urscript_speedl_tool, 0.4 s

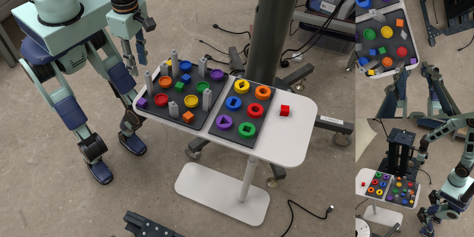R -149 596 667, 0 100 -1, -45 -1 -89, 40. Base. Camera 1519, -4 79 61, 100 6 0

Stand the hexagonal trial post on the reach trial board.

speedl(in_tool([-0.044, -0.152, 0.102, 0.01, -0.01, -0.27]), a=5)
rq_move(183)
set_base([0.000, 0.000, 0.000])
